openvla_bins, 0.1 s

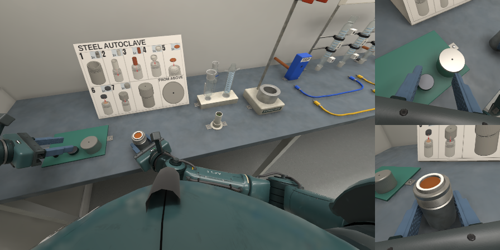R -175 63 553, -66 -33 68, 73 -52 45, 49. L -413 65 492, 40 -2 92, 83 43 -35, 50. Base. Head -7 49. Camera 492, 0 -65 -76

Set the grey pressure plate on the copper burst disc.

128 128 128 128 128 128 91 124 129 129 129 128 127 117 128 128 128 128 128
